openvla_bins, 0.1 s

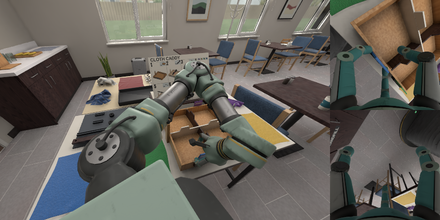R 479 400 -10, 0 76 64, -53 -55 65, 142, tips 0 -82 147, 71 41 147, -71 41 147. L 162 178 473, -13 40 91, -25 -90 36, 66, tips 0 41 146, 36 -21 146, -36 -20 146. Base. Head 58 40. Camera 542, 0 -77 -64

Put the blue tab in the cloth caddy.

128 128 128 128 128 128 255 128 128 128 128 128 128 128 128 128 128 129 128 128 128 128 92 128 128 128 128 128 128 128 128 128 128 128 128 128 128
